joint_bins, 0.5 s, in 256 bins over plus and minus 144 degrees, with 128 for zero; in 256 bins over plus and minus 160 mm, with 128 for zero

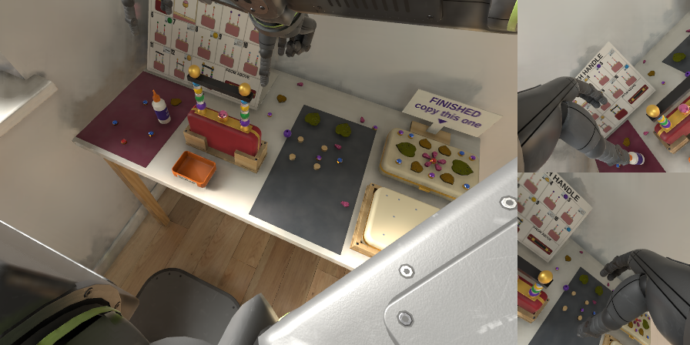R joints 127 36 -119 119 75 -66 88, 502 -103 361, 0 0 -100, 100 -3 0, 69, tips 13 -2 105, 20 77 105, 5 81 105, -8 34 55, -18 33 51. L joints 125 46 -116 120 75 -64 73, 506 140 367, 0 0 -100, -100 9 0, 69, tips 13 2 105, 20 -77 106, 5 -81 105, -8 -34 56, -18 -33 50. Torso joints 788. Base. Camera 149 -220 644, 47 17 -87, 41 -91 4

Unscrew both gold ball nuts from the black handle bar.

121 114 127 119 126 125 141 145 128 135 128 128 124 128 128 121 128 128 128 128 128 128 127 122 131 131 122 142 141 88 140 128 119 128 128 132 128 128 133 128 128 128 128 128 128 128 127 128 128 128
